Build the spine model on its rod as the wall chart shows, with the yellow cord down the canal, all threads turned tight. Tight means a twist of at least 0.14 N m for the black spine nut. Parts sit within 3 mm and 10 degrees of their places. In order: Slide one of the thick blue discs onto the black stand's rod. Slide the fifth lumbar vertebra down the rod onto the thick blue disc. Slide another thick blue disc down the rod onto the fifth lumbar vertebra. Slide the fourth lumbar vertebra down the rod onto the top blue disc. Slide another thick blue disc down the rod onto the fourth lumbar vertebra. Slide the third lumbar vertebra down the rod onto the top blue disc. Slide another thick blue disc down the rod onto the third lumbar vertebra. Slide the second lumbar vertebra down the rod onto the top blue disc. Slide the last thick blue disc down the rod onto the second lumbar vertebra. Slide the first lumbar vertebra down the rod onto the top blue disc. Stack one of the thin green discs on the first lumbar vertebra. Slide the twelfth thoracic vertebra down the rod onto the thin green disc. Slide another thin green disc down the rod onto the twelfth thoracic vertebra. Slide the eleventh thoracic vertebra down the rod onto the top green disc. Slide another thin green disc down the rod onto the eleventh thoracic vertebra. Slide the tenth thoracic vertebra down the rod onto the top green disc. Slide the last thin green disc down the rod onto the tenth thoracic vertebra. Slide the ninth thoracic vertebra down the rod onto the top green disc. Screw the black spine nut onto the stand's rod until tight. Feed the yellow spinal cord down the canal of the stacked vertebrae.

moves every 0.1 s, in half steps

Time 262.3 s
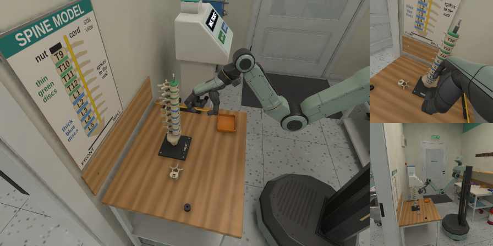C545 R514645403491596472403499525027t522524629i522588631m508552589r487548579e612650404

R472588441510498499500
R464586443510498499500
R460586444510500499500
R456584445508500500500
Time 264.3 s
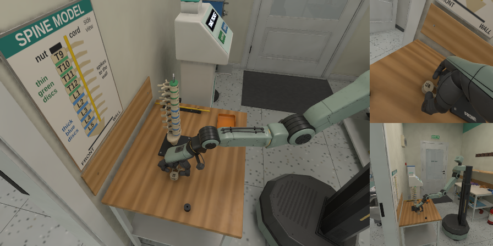C545 R486700369495599490403498523027t522524629i522588631m508552589r487548579e605643383

R496532498t500501500i500498500
R500520500t500505500i501495500
R500510500t500508500i501492500
Rt500510500i501495500
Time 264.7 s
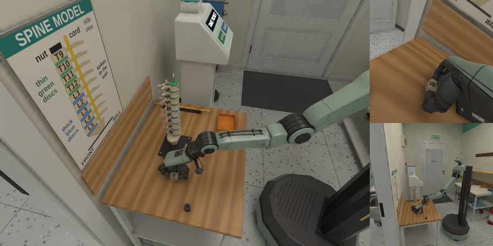C545 R485705369495599490403497523021t522528629i523584631m508552589r487548579e604642382

Rt500502500i501495500
Rt500498499i500498499
Rt500500498i500494497m500500497r500501497
Rt501505498i501493497m500500496r500500496
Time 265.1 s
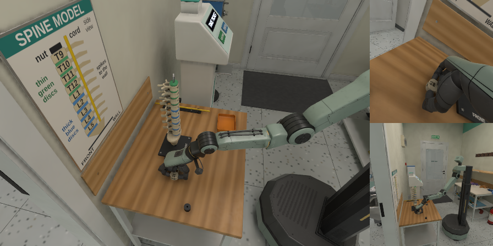C545 R485705369494599490403497523020t522528628i523582630m508552589r487548579e604642382

Ri501495498
Rt501507498i501493498m500500496r500500497
Rt500507498m500500496r500500497
R500498500m500500496r500500497
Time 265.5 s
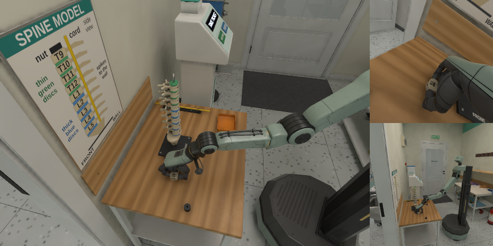C545 R485705369494599490403497523018t523530628i523581630m508552583r487549574e604642382

R500488500i501492498m500500496r500501497
R500476500m500500496r500501497
R500458500
R503442503m500501497r500501497
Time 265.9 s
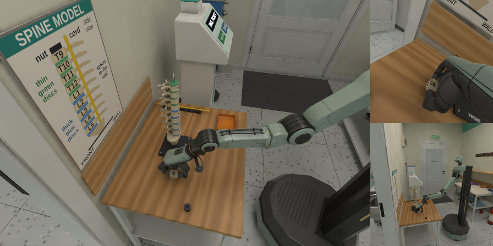C545 R485700369494599490403497523018t523530629i523581631m508553578r487549570e604643382

R515434513500488500500
R531436529500474497500
R542454538500466497500m500501499r499502499
R547476543499464499500
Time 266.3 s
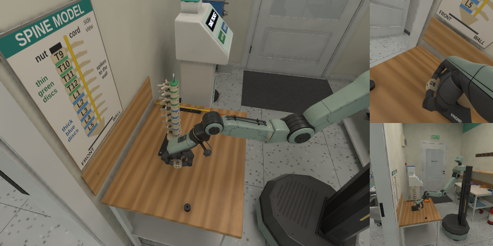C545 R491687374496599489400497507018t523530629i523581631m508554576r487551568e608647387

R549492545499462499500
R547498546501460499500
R549504548501460499500
R547506549499462499500
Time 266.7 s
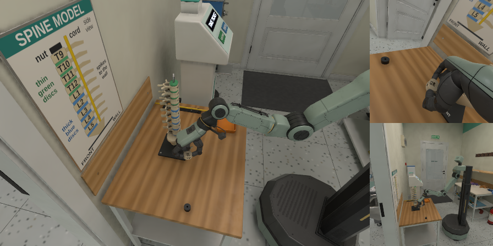C545 R502686384499599490403497477019t523530629i523581631m508554576r486552568e614652396

R547510552499462499500
R544510555499462499500
R541514557500462497500
R540516559500462497500
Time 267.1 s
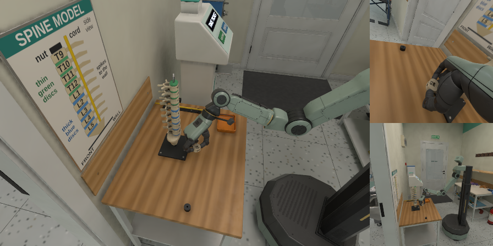C545 R512688396502599490413497451019t523530629i523581631m508554576r486552568e616653404

R538516560499462499500
R537518562499462499500
R537518564499462499500
R537520562500464497500
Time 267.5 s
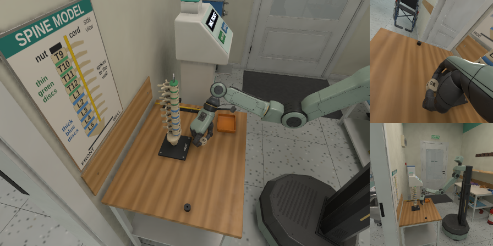C545 R521692409505599490431497427019t523530629i523581631m508554576r486552568e615650413

R526536544500474497500
R512556521499486499500
R504554507
R501538501501498499500t500505498i501493498
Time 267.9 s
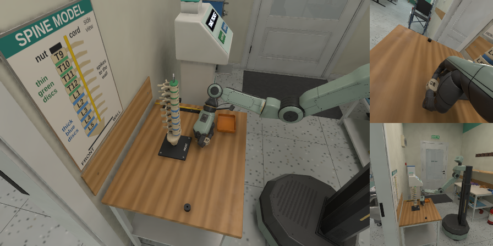C545 R525702415507599490442496419019t523530629i523581631m508554576r486552568e614648417

R500520500t500502499i500497499
R500508500t500499500i500501500
R500504500
Rt500498500
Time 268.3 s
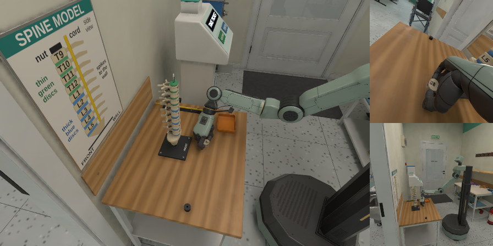C545 R525705415508599491442497419021t523529629i523583631m508554576r486552568e613647417

Ri500501500
Rt500497500i500502500
Rt500495501i499505500
Rt500496500m500500501r500500501
R501496501t500499500m500499506r500498505
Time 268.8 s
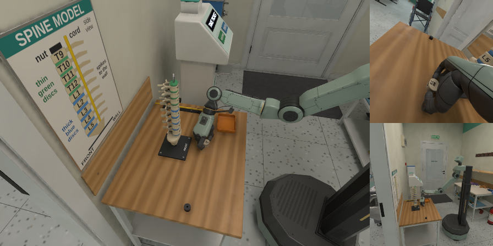C545 R525705415508599491442497419027t522524629i522587631m508554576r486552568e613647417

R501478501m500500507r500499506
R500456500500502500500t499500500m500500507r500499506
R499442499500508500500m500500507r501499506
R499442499499518499500t500499500m500499506r501498505
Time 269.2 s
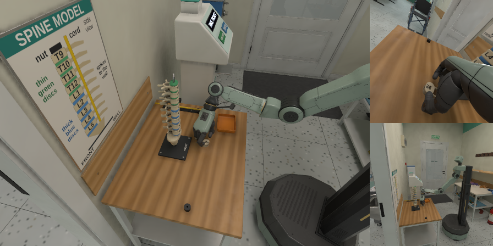C545 R525697415507599491439497420028t522524629i522588631m508554585r486550575e614648416

R497462497497526497500m500499505r501498504
R496486496497534497500
R497502494497536497500
R499506496497536497500r500500501
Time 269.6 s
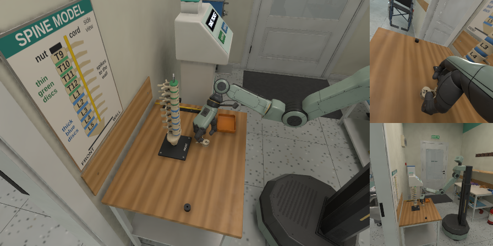C545 R524692415507599488422497437028t522524629i522588631m508553590r487548579e619653414

R497508497497538497500
R497508497497538497500
R497504497497536500500
R497502497497536500500
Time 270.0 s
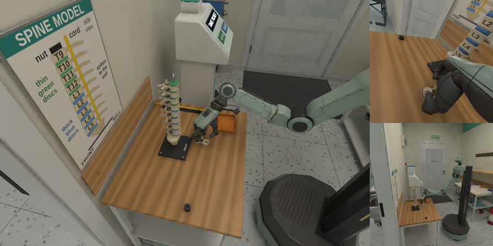C545 R523693414504599483407498463028t522524629i522588631m508553590r487548580e625658410

R499502499497536497500
R499500499496536498500
R497500497497536500500
R499502496497536500500
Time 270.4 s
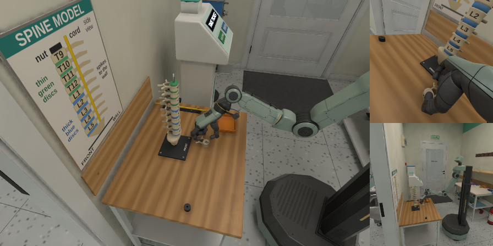C545 R522694413500598480400499491028t522524629i522588631m508553590r487548580e631662407

R500500497496536498500
R500500497496536498500
R499500499496536501500
R500500497496538501500
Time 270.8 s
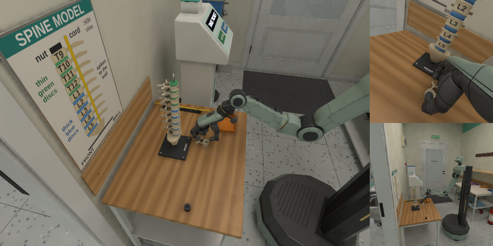C545 R522694413495597477402499519028t522524629i522588631m508553590r487548580e635664403

R500500497496538501500
R501500499497536503500
R503502497496536501500
R500500497496536501500
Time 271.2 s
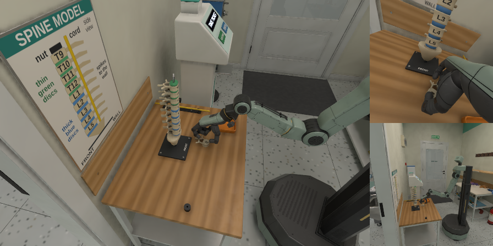C545 R522694412486596476412499547028t522524629i522588631m508553590r487548580e639666399

R500500497497536503500
R501500499496536504500
R503500497496536504500
R503500497497536503500
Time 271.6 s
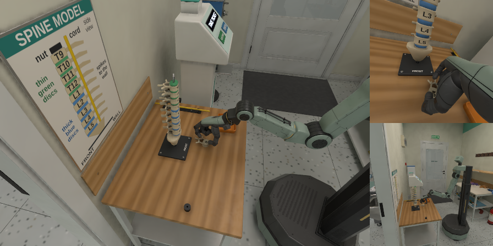C545 R522693412477595478428499570028t522524629i522588631m508553590r487548580e641668396

R503502497497536503500
R503502494497536506500
R504500496497536506500
R504500496497536506500
